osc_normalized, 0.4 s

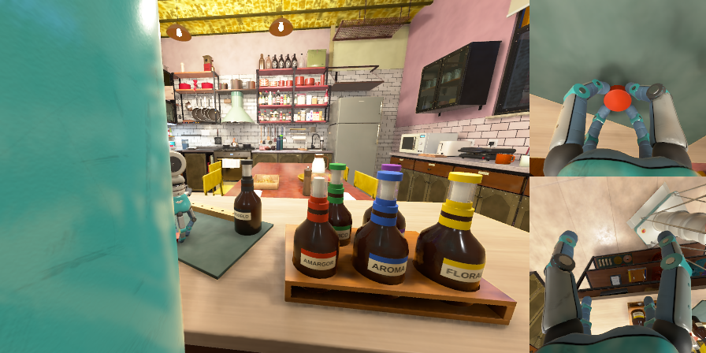R 306 -298 304, 0 0 -100, 0 100 0, 126, tips 0 -73 123, 72 0 123, 0 72 123, -72 0 123. L 151 618 22, 0 0 -100, 98 21 0, 34, tips 0 23 124, 24 0 123, 0 -24 124, -24 0 123. Base. Head 59 12. Camera 124 80 295, 51 84 -20, 86 -52 0

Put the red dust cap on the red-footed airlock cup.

[0.000, 0.000, 0.000, 0.000, 0.000, 0.000, -1.00, 0.000, 0.000, 0.000, 0.000, 0.000, 0.000, 0.000, 0.000, 0.000, 0.000, 0.000, 0.000, 0.000, 0.000, 0.000, 0.000, 0.000, 0.000, 0.76, 0.000, -0.206, -0.131, -0.266, 0.000, -0.206, 0.000, 0.265, -0.211, 0.258, 0.000, -0.197, 0.000, 0.000, 0.000, 0.000, 0.000]
